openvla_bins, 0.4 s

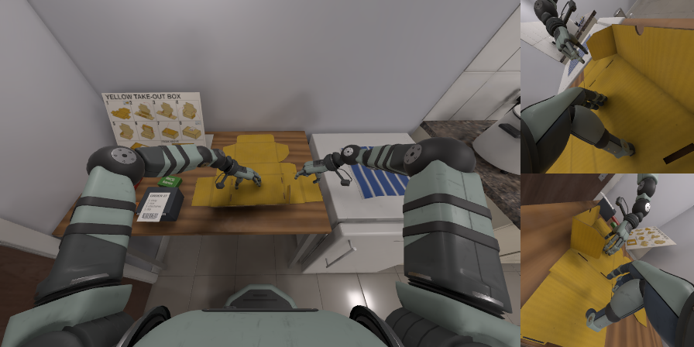R 189 27 723, -15 59 80, -97 -24 -1, 43, tips 13 2 100, 12 80 104, 5 37 62, -9 34 55. L -54 53 750, 3 63 78, -99 14 -7, 81, tips 14 8 103, 18 -89 104, 3 -90 105, -11 -90 102. Base. Head 0 52. Camera 634, 0 -62 -78

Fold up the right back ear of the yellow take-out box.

111 78 175 145 152 184 104 128 130 125 128 123 122 128 128 128 128 128 128 128 128 128 128 128 128 255 128 128 128 128 128 128 128 128 128 128 128 128 128 128 128 128 128
